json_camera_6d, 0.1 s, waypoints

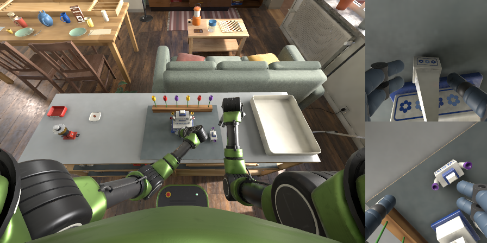R 259 -16 863, 0 49 87, -49 76 -43, 76, tips 0 -47 146, 12 46 146, -12 46 147. L 10 99 966, -4 22 98, -98 -22 1, 53, tips 0 35 145, 12 -35 147, -12 -35 147. Base. Head 0 60. Camera 1734, 0 -49 -87
{"right": {"position": [0.259, -0.016, 0.863], "rotation": [0.870, 0.428, -0.246, -0.494, 0.758, -0.427], "gripper": 0.076, "thumb": [0.000, -0.047, 0.146], "index": [0.012, 0.046, 0.146], "middle": [-0.012, 0.046, 0.147]}, "left": {"position": [0.010, 0.099, 0.966], "rotation": [-0.218, 0.951, -0.220, -0.975, -0.221, 0.008], "gripper": 0.053, "thumb": [0.000, 0.035, 0.145], "index": [0.012, -0.035, 0.147], "middle": [-0.012, -0.035, 0.147]}, "base": [0.000, 0.000, 0.000], "head": [-0.002, 1.052]}

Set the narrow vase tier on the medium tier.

{"right": {"position": [0.259, -0.016, 0.863], "rotation": [0.875, 0.419, -0.243, -0.484, 0.759, -0.435], "gripper": 0.076, "thumb": [0.000, -0.048, 0.146], "index": [0.012, 0.046, 0.146], "middle": [-0.012, 0.046, 0.147]}, "left": {"position": [0.010, 0.102, 0.979], "rotation": [-0.213, 0.950, -0.227, -0.976, -0.218, 0.000], "gripper": 0.044, "thumb": [0.000, 0.030, 0.145], "index": [0.012, -0.030, 0.147], "middle": [-0.012, -0.030, 0.147]}, "base": [0.000, 0.000, 0.000], "head": [-0.005, 1.041]}
